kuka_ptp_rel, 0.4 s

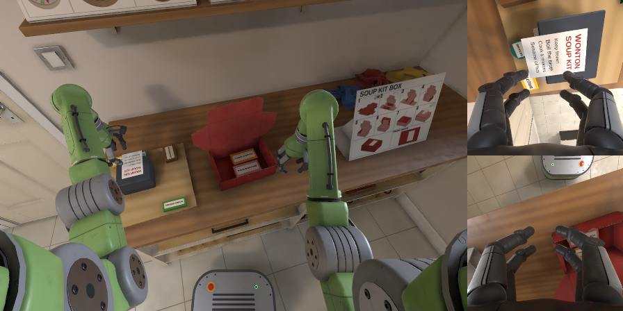R joints 0 -28 96 48 69 -159 -21, 463 -196 170, 0 0 -100, -1 100 0, 32, tips 18 -24 146, 18 24 147, -18 24 147, -18 -24 147. L joints 28 14 67 24 50 -134 29, 535 436 128, -1 -2 -100, -99 -13 2, 55, tips 18 36 146, 18 -35 147, -18 -35 146, -18 35 146. Torso joints 767. Base. Head 0 55. Camera 106 1 743, 57 0 -82, 0 -100 0

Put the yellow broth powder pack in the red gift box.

R: PTP_REL {A1 0.07, A2 -0.30, A3 0.42, A4 -0.16, A5 -0.19, A6 0.24, A7 -0.27}
R: GRIP(32.0)
L: PTP_REL {A1 4.32, A2 16.68, A3 -16.80, A4 -4.36, A5 -5.28, A6 7.91, A7 6.17}
L: GRIP(55.9)
